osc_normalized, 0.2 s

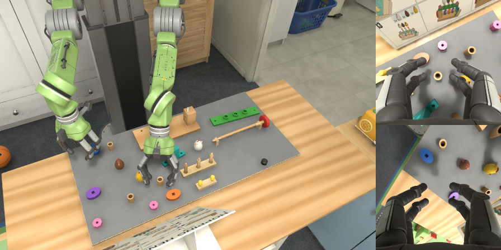R 504 -298 128, 0 0 -100, 73 68 0, 44, tips 18 -30 146, 18 30 146, -18 29 147, -18 -29 147. L 661 -109 62, 44 -24 -87, -47 -88 0, 49, tips 18 33 146, 18 -32 147, -18 -32 147, -18 32 147. Base. Camera 1131 -249 869, -59 30 -75, 43 90 2

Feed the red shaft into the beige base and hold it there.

[0.000, 0.000, 0.000, 0.000, 0.000, 0.000, 0.31, 0.000, 0.000, 0.000, 0.000, 0.000, 0.000, 0.000, 0.000, 0.000, 0.000, 0.000, 0.000, -0.011, 0.038, 0.223, 0.009, 0.006, -0.091, 0.03, 0.000, 0.007, 0.000, 0.000, -0.006, 0.000, 0.000, -0.007, 0.000, 0.000, 0.006, 0.000, 0.000, 0.000, 0.000]
